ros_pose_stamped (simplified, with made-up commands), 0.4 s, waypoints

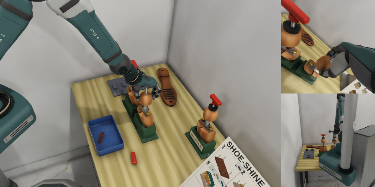R 468 -351 982, 0 0 -100, 74 -67 0, 48, tips 15 14 124, 22 77 126, 4 77 125. Base. Camera -188 -633 1687, 65 31 -69, 46 -89 4
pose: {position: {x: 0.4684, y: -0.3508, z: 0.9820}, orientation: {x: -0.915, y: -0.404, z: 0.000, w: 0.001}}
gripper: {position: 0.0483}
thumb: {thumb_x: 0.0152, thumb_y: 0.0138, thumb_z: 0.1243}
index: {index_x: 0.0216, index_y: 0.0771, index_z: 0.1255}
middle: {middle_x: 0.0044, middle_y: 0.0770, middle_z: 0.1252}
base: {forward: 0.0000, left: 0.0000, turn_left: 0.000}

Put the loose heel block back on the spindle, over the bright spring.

pose: {position: {x: 0.4684, y: -0.3509, z: 0.9822}, orientation: {x: -0.915, y: -0.404, z: -0.001, w: 0.001}}
gripper: {position: 0.0554}
thumb: {thumb_x: 0.0153, thumb_y: 0.0089, thumb_z: 0.1245}
index: {index_x: 0.0218, index_y: 0.0815, index_z: 0.1258}
middle: {middle_x: 0.0043, middle_y: 0.0814, middle_z: 0.1255}
